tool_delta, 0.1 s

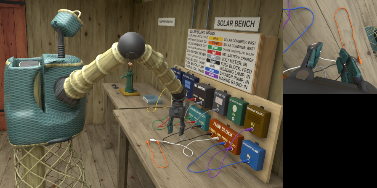R 230 585 1422, 0 99 -11, -89 6 46, 54. Base. Camera 726, 1 26 97, 100 -5 0

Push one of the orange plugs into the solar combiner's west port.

R511529501494502543500 B500500500
